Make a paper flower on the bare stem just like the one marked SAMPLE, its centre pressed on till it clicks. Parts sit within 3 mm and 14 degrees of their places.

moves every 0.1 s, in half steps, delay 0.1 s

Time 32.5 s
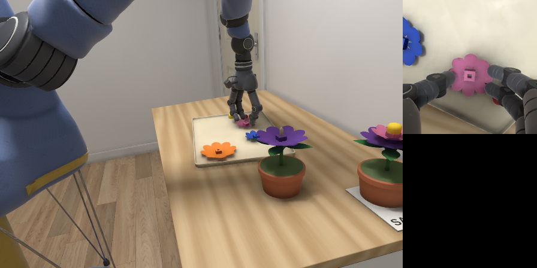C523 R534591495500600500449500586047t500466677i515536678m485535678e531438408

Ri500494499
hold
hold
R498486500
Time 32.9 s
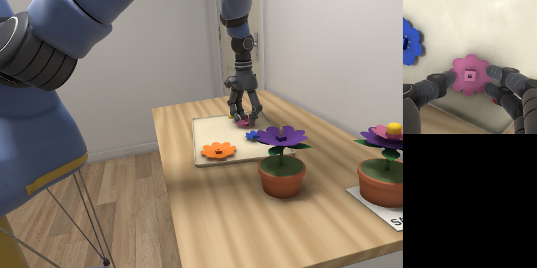C523 R534591495500600500449500586044t500467676i515533678m485533678e531438408

R498472498
R499456494
R499448486
R501446468500502500500
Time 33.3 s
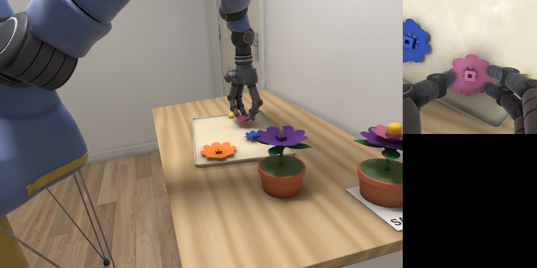C523 R534583494500600500449500586044t500467676i515534678m485533678e529434403

R505450448500506500500
R509448429498508500500
R511446415498508500500
R509444410498510500500
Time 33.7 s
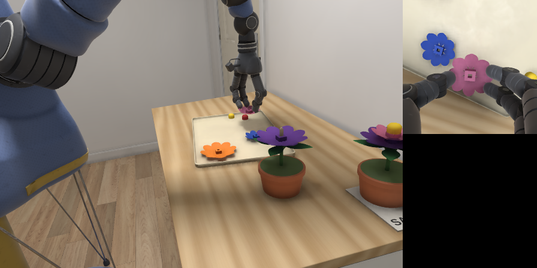C523 R537572479500600501453500588044t500467676i515534678m485533678e525432383

R509444410496510500500
R511444415496508500500
R511446417496508500500
R510452421496508500500e474516419
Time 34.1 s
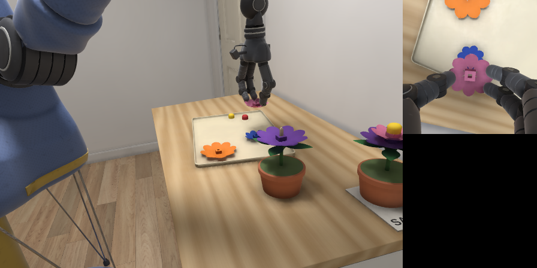C523 R539560460500600500459500591044t500467676i515533678m485533678e518433360

R510456423496508500500e480526422
R510460421496508500500
R510464419496508500500e455484445
R511468417496508500500e429440465
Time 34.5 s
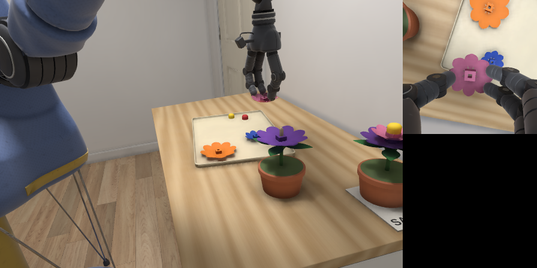C523 R542552443500600500465500594044t500467676i515533678m485533678e511435343

R510472408496510500500e423436466
R512478401496510500500e435470449
R515486395496510500500e446496440
R515494395498510500500e450502442
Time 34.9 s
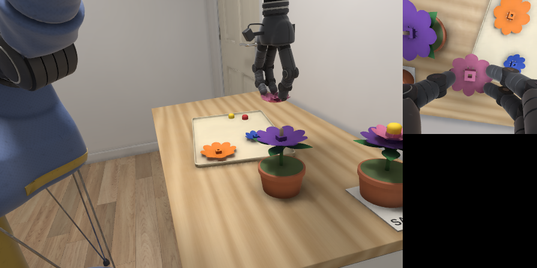C523 R546548422500600498471501596044t500467676i515533678m485533678e495427331

R514496401498508500500e453500451
R511498415496508498500
R506498438496506498500
R502498462496504500500
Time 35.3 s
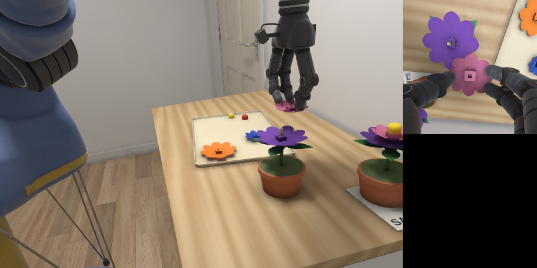C523 R549548403500600498477502597044t500467676i515533678m485533678e485427321

R500498482
hold
hold
hold
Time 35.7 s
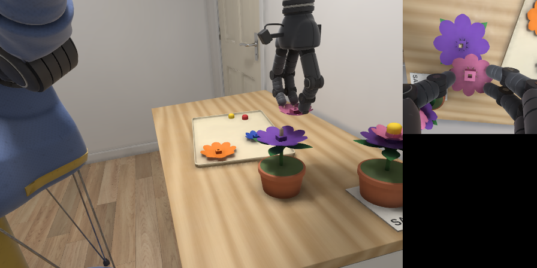C523 R549548401500600497478503597044t500467676i515533678m485533678e485426321

R489498493
R477498486
R462500474
R453502467502498498500
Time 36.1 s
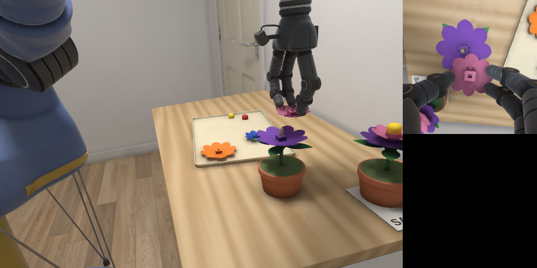C523 R545549398500600497478503597044t500467676i515533678m485533678e481426318

R459502472
R474504483
R488510495
R496512500
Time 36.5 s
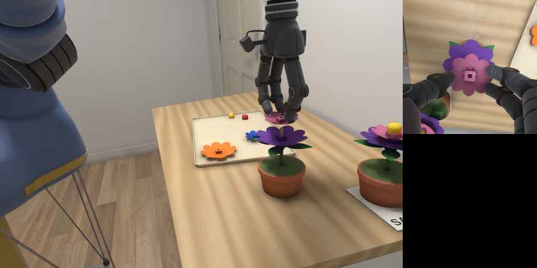C523 R539551393501600498477502597044t500467676i515533678m485533678e475427313

R498510500
R498510500
R496512500
R496514500
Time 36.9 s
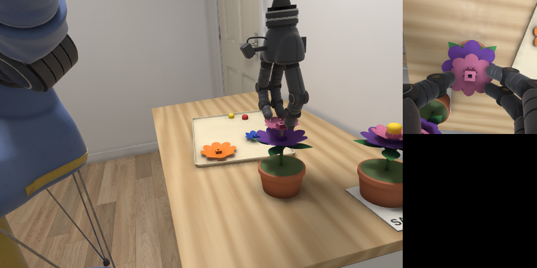C523 R539554393500600498477502597044t500467676i515533678m485533678e477428313

R498516502
R498516502
R496508500
R496500500
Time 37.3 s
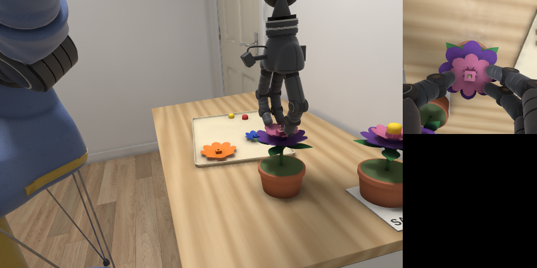C523 R539557393500600498477502597044t500467676i515533678m485533678e478430313

hold
hold
Rt500505499i500497500m500497499
Rt500499500i500502500m500502500
Rt500493500i500506500m500507500
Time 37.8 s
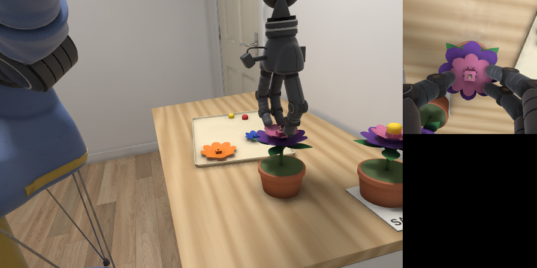C523 R539557393500600498477502597044t500467676i515533678m485533678e478430313

Rt500490500i500508500m500509500
Rt500490500i500507500
Rt500495500
hold
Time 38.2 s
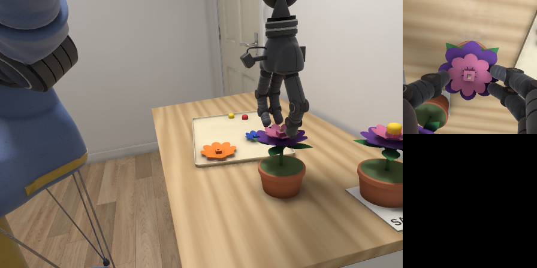C523 R539557393500600498477502597062t500457676i515541678m485541678e478430313

hold
R498490500
R498478500
R497462508
R494448519
